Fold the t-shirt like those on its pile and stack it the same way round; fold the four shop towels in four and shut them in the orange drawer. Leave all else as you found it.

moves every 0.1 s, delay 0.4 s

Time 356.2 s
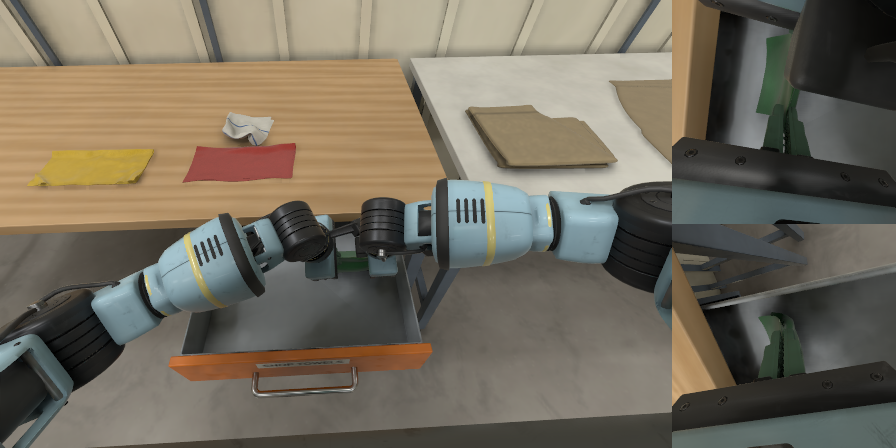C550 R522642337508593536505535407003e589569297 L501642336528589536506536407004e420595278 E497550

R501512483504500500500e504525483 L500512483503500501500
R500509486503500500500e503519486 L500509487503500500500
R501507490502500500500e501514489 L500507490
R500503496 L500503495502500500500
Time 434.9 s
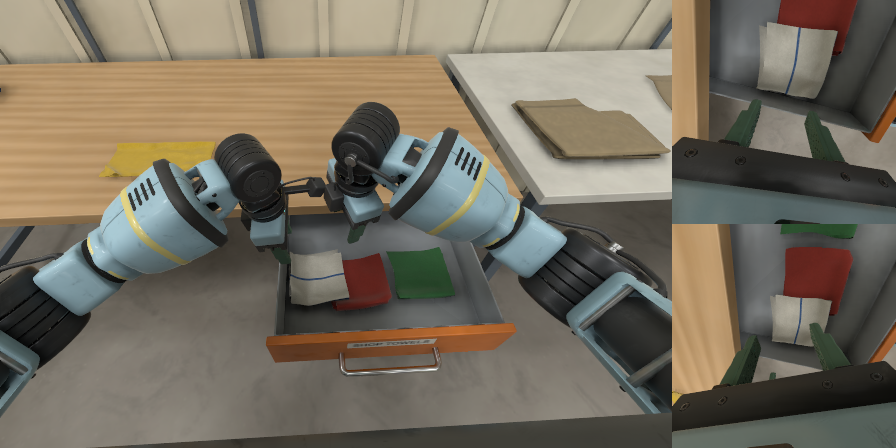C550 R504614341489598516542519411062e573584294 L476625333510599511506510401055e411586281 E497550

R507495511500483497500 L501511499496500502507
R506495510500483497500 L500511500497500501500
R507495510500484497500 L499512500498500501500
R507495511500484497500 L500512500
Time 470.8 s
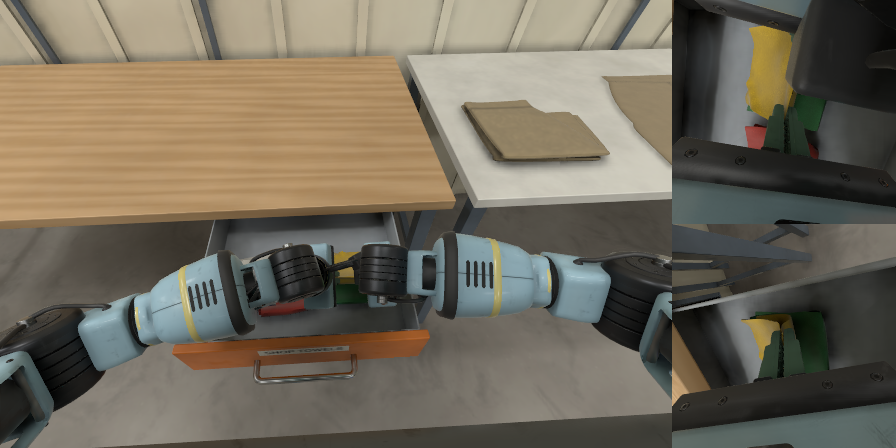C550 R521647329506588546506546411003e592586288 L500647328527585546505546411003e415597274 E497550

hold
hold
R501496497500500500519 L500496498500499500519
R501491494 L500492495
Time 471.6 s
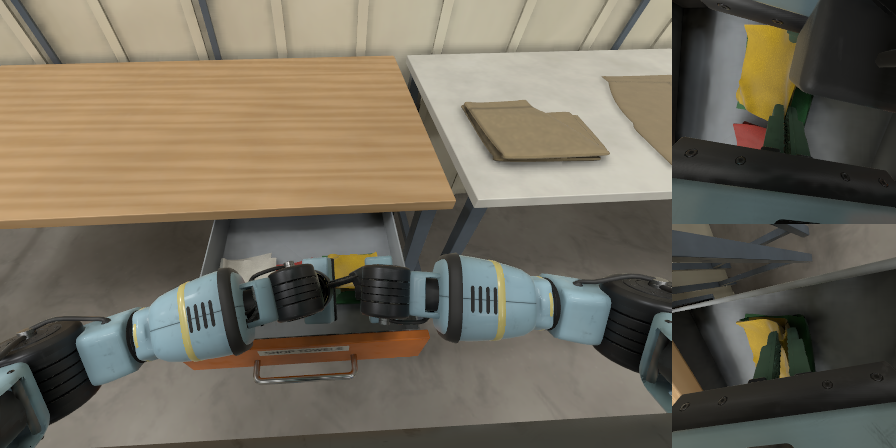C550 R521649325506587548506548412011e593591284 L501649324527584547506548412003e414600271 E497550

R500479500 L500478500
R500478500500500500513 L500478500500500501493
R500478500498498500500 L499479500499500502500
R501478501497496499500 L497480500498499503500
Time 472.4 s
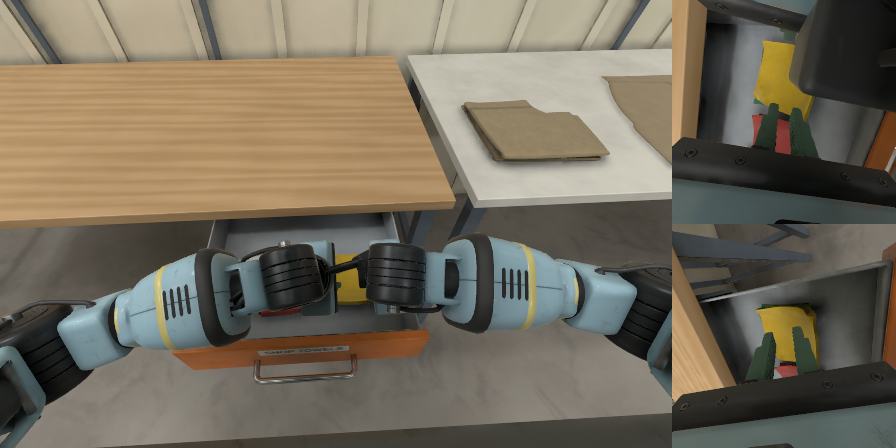C550 R522631322505588547508547412022e595588285 L500631320525585547505547412015e413595275 E497550

R514485501495492498500 L480489495496497506500
R516487501495492499500 L479490494496497506500
R518489500495492499500 L479491494496497506500
R519489500495492498525 L480492494496497506485
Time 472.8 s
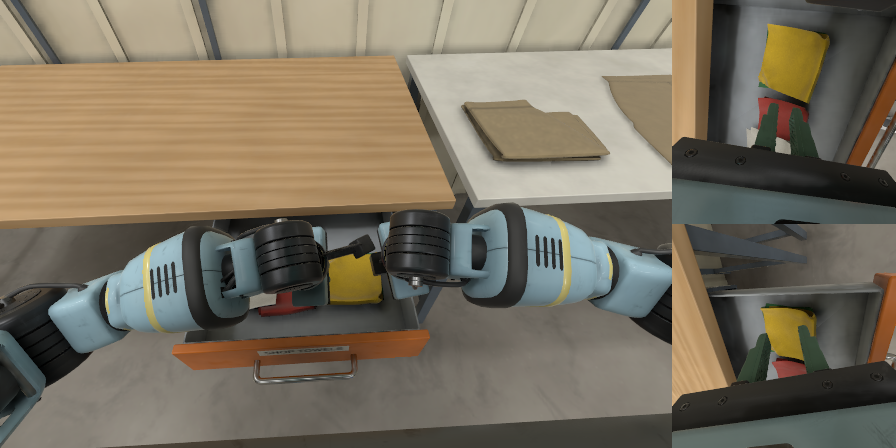C550 R526623322502591541520540410035e600581287 L494624318514589543505542410015e413591278 E497550

R519490501495491498500 L481496493496497506500
R520492501495490498500 L483498492496497506500
R521494499495488498500 L485499492e490491501
R521494499495487497500 L487500491498500501500e484487501
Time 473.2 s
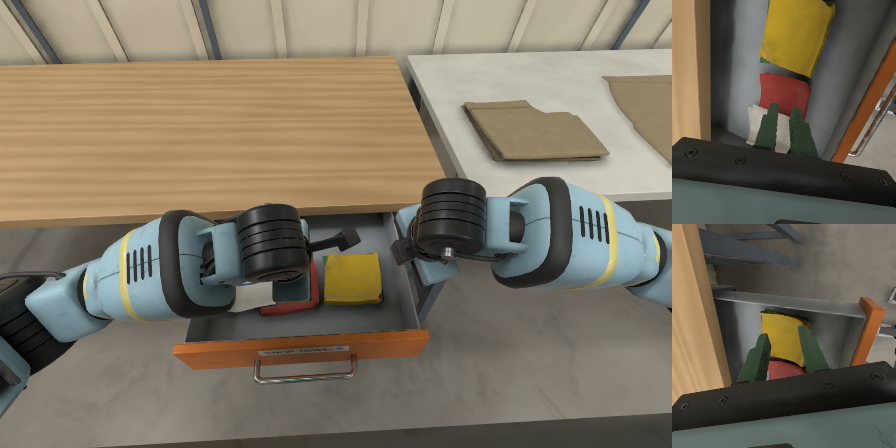C550 R533618322499594534533532411035e607575285 L485620316504592538506538408015e410587280 E497550

R521494498495487497500 L487500490497500500500e485491498
R522495498496488497500 L488501488
R522496498496488497500 L490501488498500500500
R522497497496488497500 L491502487498500500500
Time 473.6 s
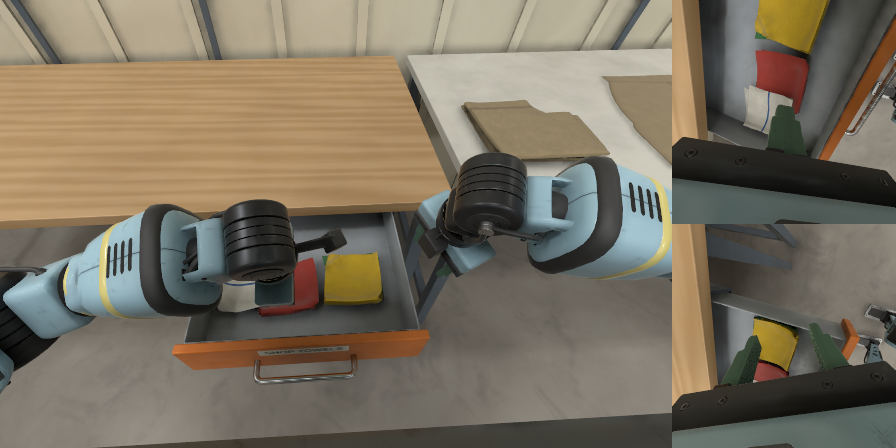C550 R542614322497596527548525416060e615570282 L478619313497594534506534406000e406584280 E497550

R522497497496489498500 L491501487498500500500
R522497496496490498500 L491502487498500500500
R522497496497490497500 L492503486498500500500
R522498496497490497500 L493503486498500500500e490495496
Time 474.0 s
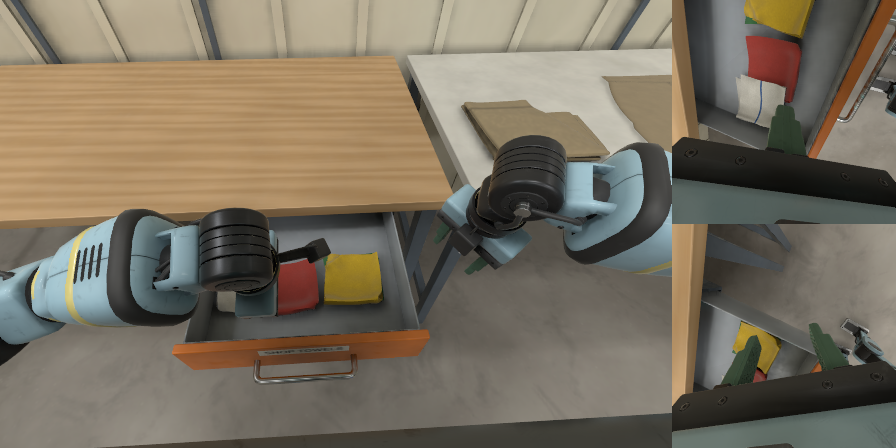C550 R551612321497598520565517426060e621566278 L473619307497595531506531405000e401582278 E497550

R522499496497490498500 L493503486498500500500e489489499
R522499496497490498500 L494503487498500500500e490492498
R518500496497492498500 L495503489
R512500497498495499500 L497502492499500500500
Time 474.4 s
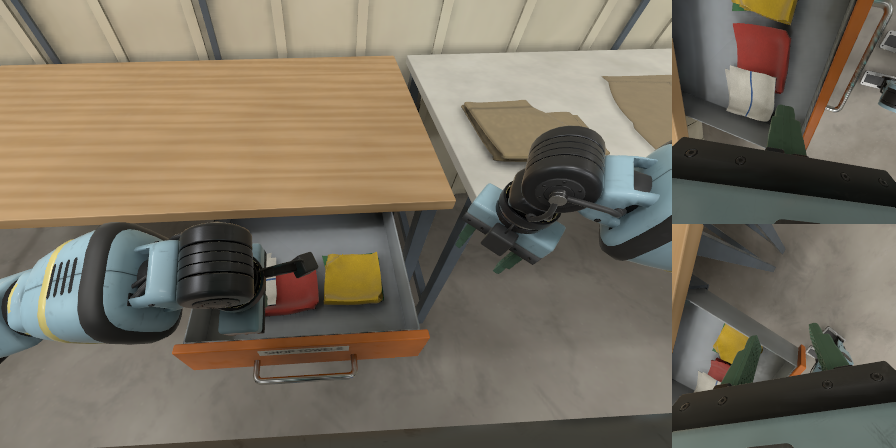C550 R561611320498599515576511436060e627563272 L469620301498596528506528404000e397583275 E497550

R506501499499497499500 L498502496
R502500500
L500500500
R500500500
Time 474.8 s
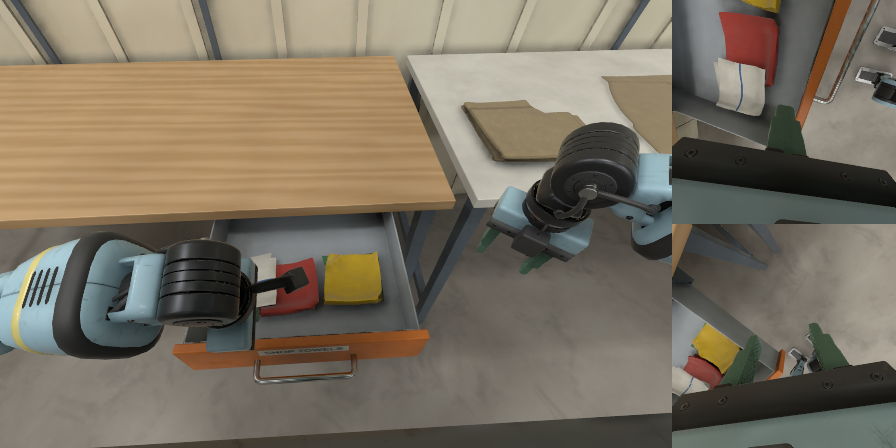C550 R570611318499599510585506447060e632560267 L467621296498597526506526404000e393580274 E497550

L501500499
L503502495
L506504490
L510508485
L512511481501500500500
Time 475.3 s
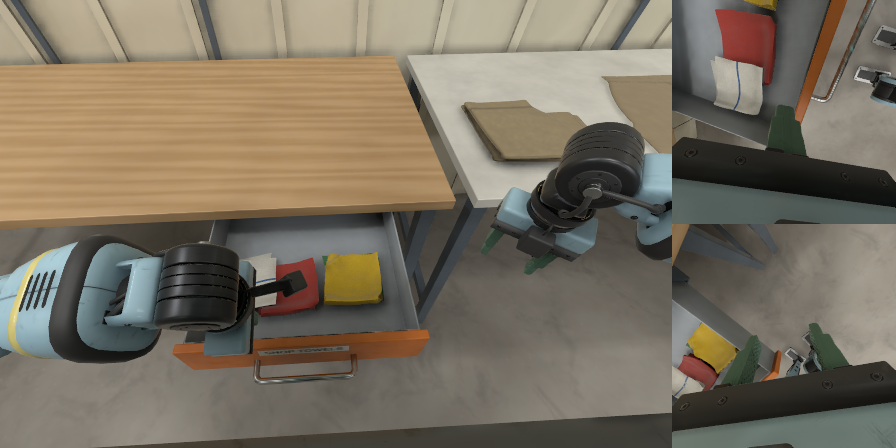C550 R571611318500599510585506448060e632560266 L467622295498597525506525403000e392581273 E497550

L512515480
L511518483
L507522489501500499500
L503526495502500500500
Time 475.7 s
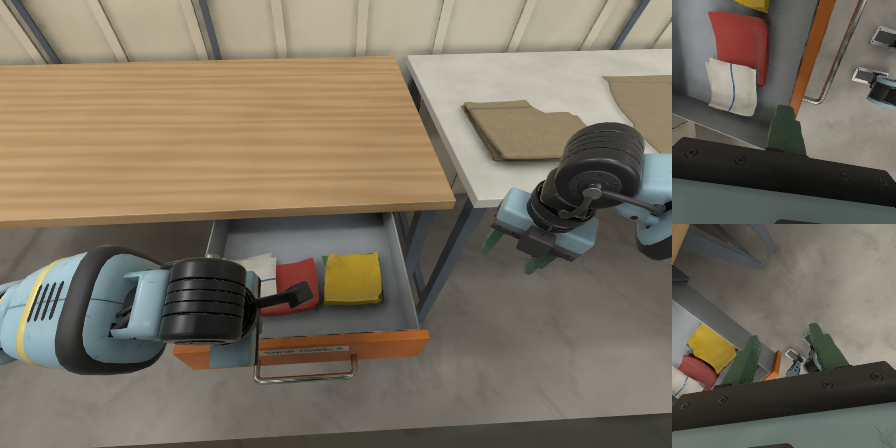C550 R571611318500599510585506448060e632560266 L469624291498597525506525403000e395583273 E497550

L500528499502500500500
L500527501502500500500
L500522502
L500516501
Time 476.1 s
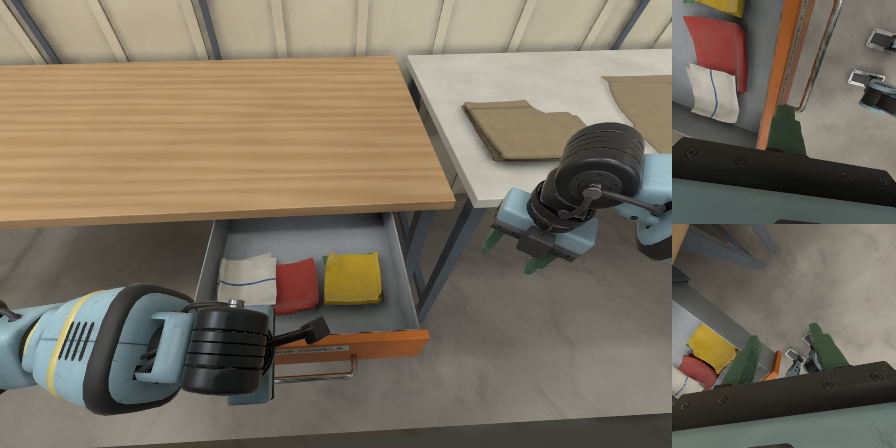C550 R571611318500599510585506448060e632560266 L474631284498596527506527404000e398589272 E497550

L500508501
hold
hold
hold
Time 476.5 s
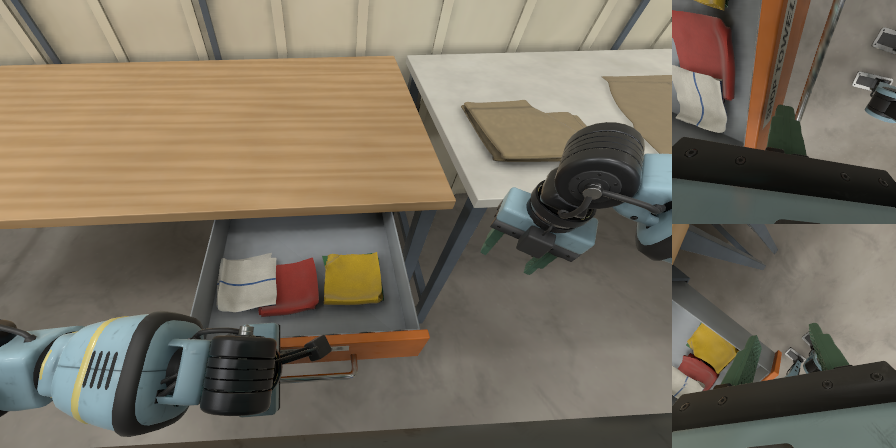C550 R571611318500599510585506448060e633560266 L474643284498596529507529405000e398593268 E497550

L499500503501500500500
L498500508502500500500
L498500512503500500500
L499500515504500500500
L499500519505500500500
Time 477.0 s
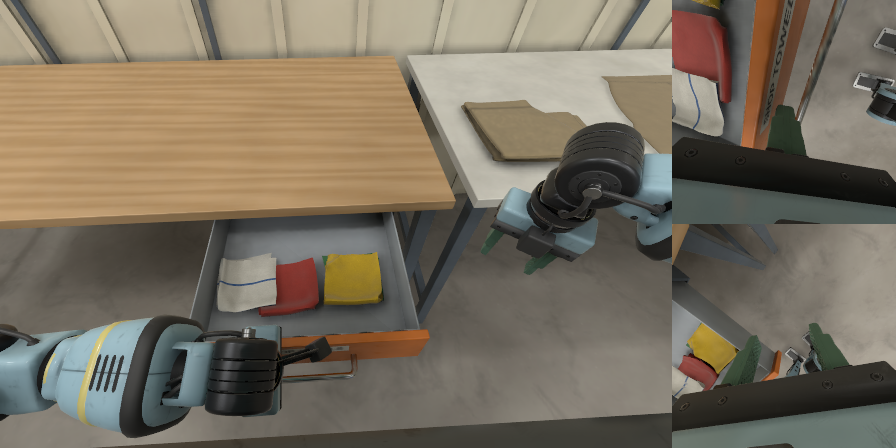C550 R571611318500599510585506448060e632560266 L474645284498596529506529405000e398594267 E497550

L499500520505500500500e500494505
L499499520505500500500
L499499519505500501500
L499499519505500500500
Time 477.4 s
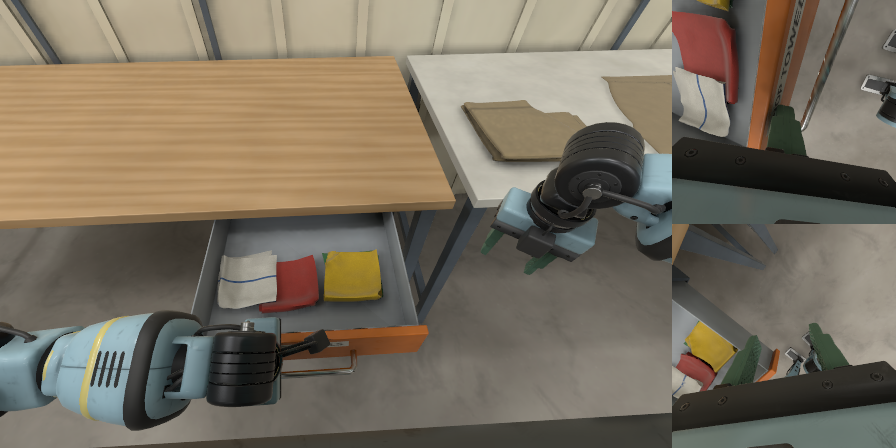C550 R571611318500599510585506448060e632560267 L473645290498594534506534406000e398593268 E497550

L499499520505500500500
L499499520505500500500
L499498520506499500500
L499498520506499501500
